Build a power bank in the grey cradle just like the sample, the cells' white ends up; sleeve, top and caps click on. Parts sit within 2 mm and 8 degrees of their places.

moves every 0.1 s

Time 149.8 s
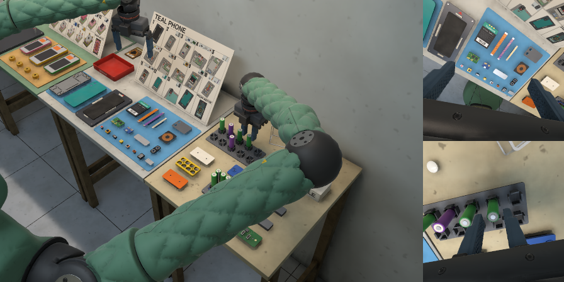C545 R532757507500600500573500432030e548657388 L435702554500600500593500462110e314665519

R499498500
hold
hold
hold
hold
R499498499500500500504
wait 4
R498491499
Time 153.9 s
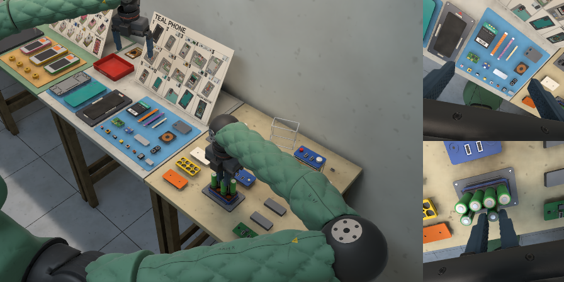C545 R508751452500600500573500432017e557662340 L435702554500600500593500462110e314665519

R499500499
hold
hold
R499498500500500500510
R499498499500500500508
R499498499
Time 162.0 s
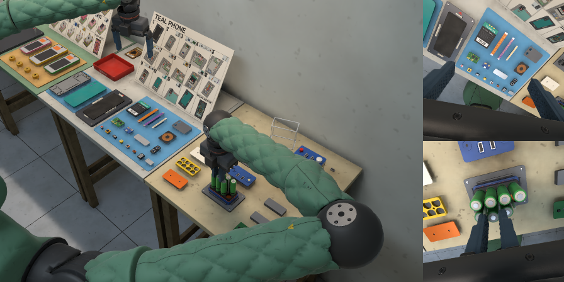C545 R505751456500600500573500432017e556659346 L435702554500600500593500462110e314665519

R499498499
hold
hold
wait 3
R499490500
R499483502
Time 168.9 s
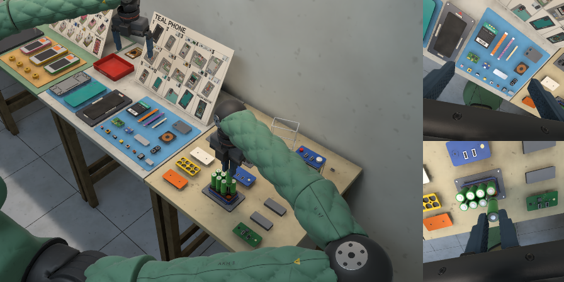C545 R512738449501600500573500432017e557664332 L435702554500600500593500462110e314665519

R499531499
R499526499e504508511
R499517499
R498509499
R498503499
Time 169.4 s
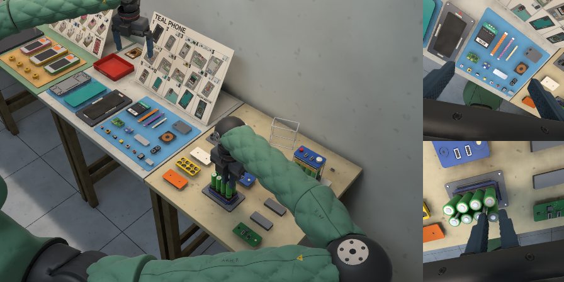C545 R512751448500600500573500432017e559668334 L435702554500600500593500462110e314665519

hold
hold
R499498499500500500510
R499498499500500500508
hold
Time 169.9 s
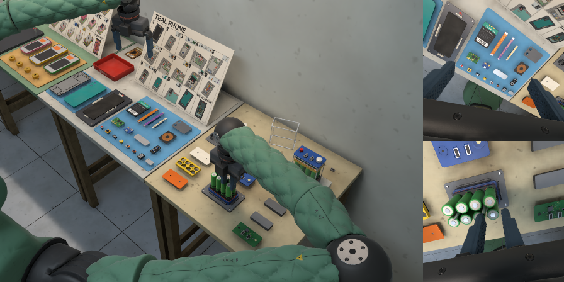C545 R512751448500600500573500432025e559668334 L435702554500600500593500462110e314665519

hold
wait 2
R499491500
R497483502
R487481512
R476485523500500500540
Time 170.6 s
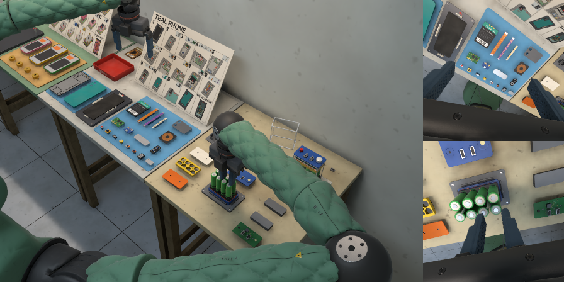C545 R510746451500600500573500432025e558664336 L435702554500600500593500462110e314665519

R466493534500501500540e487466556
R462499539500501500540e485471564
R461503541500500500540
R461504539500500501540
R462510538501500501529
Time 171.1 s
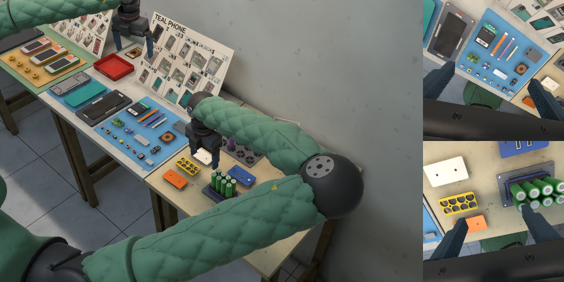C545 R492746471500600499573499431092e549647367 L435702554500600500593500462110e314665519

R465519535e480496563
R474531526e487507553
R483539516e492514544
R493533507e497515530
R498522501
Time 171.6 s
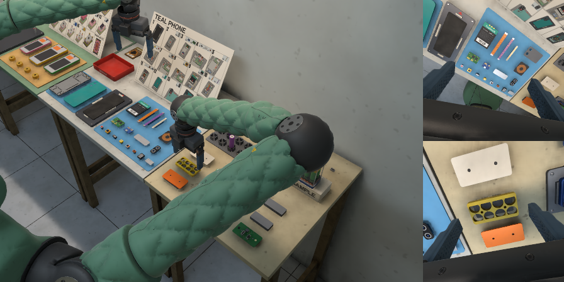C545 R480762484500600499573500431100e543648390 L435702554500600500593500462110e314665519

R499508499
hold
hold
R499499500
hold
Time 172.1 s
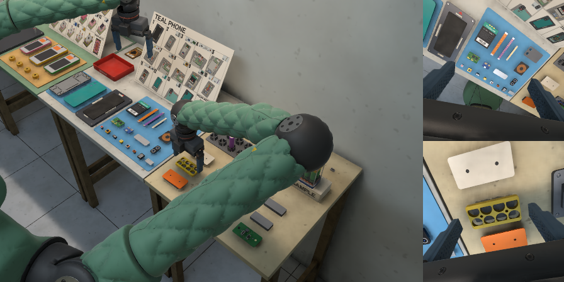C545 R480765484500600500573500431100e543649391 L435702554500600500593500462110e314665519

hold
hold
R500499499
hold
R499499499
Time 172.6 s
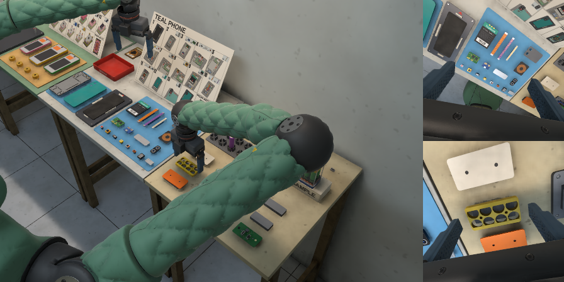C545 R480765484500600500573500431100e543649391 L435702554500600500593500462110e314665519

hold
hold
R498503499
R497507498
R498509498
R499508499500499500500
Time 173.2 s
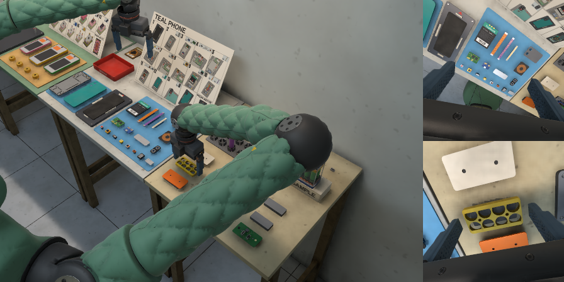C545 R480769483500600500573500431100e543650393 L435702554500600500593500462110e314665519

R499505499
hold
hold
R499498500500500499476
R499498500
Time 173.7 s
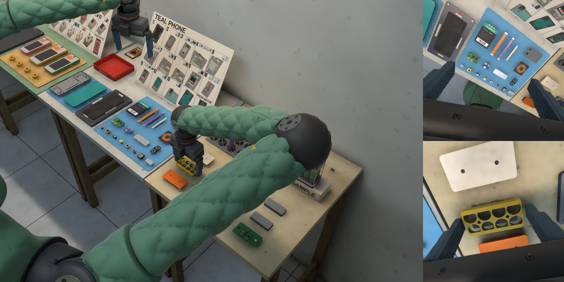C545 R480770484500600500573500432084e543651394 L435702554500600500593500462110e314665519

hold
hold
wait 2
R499492499500500500504
R499484499
R501471498
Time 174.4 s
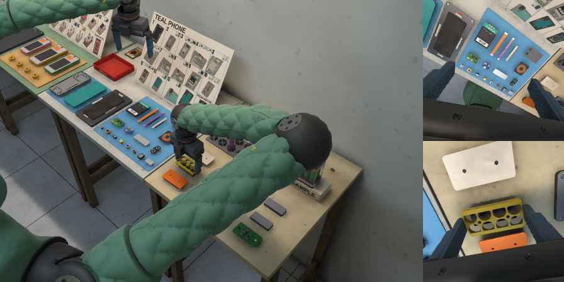C545 R480767484500600500573500432083e542649392 L435702554500600500593500462110e314665519

R504461495e503494484
R511457488
R519460481
R527470474
R532479469e517512457
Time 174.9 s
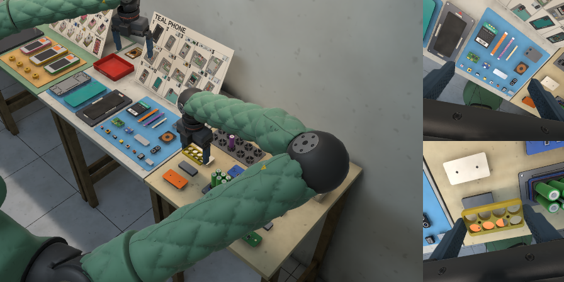C545 R488747476500600500573500432083e547646372 L435702554500600500593500462110e314665519

R534487467e518518456
R536491467499501500500e517521456
R535494467e515523458
R530497471e512522464
R519502481
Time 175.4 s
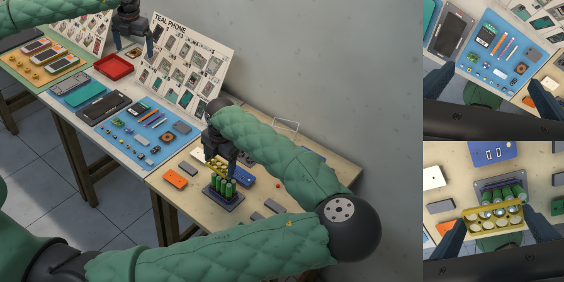C545 R507743458499600500573501432083e555658345 L435702554500600500593500462110e314665519

R508508492
R501506498
R499502499500500499500
hold
hold
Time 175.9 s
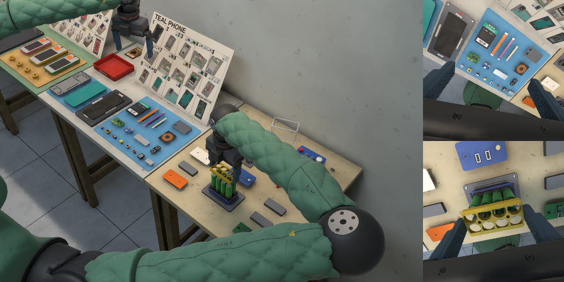C545 R509746456500600500573500432083e556660343 L435702554500600500593500462110e314665519

hold
hold
R498501500
R498504500
R499507499
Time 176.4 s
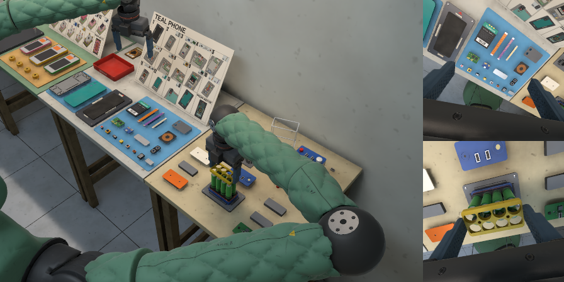C545 R509747456500600500573500431083e556660343 L435702554500600500593500462110e314665519

R499507499
R499507499
R499507500
R499507500
R499506499
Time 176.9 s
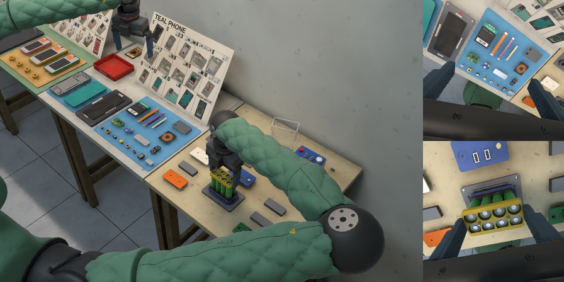C545 R509752456500600500573500431083e557661345 L435702554500600500593500462110e314665519

hold
hold
R499499499
hold
R499499499500500500513
hold
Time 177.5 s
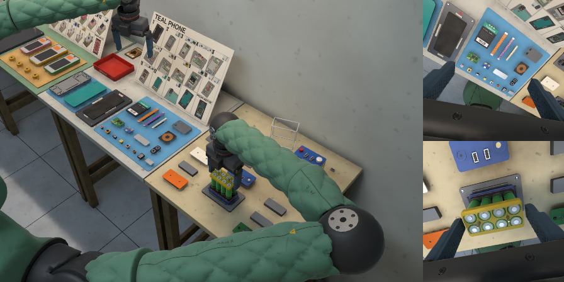C545 R509753456500600500573500431096e557661345 L435702554500600500593500462110e314665519

hold
hold
R498498500
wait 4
R499498499
hold
hold
R498491499
